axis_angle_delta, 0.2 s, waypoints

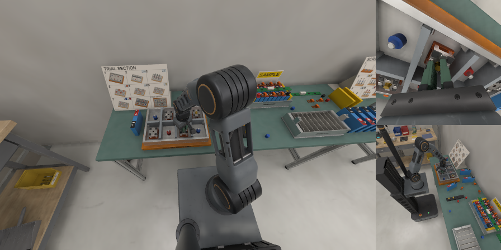R 418 151 93, -2 0 -100, -59 80 1, 12. Base. Head -5 56. Camera 11 161 718, 56 -5 -83, -9 -100 0

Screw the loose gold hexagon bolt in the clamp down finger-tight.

position: 0.0 -0.1 0.1; rotation: -0.35 0.05 0.94 0.3; gripper: 2.2
base: 0.0 0.0 0.0
head: -0.1 -0.1
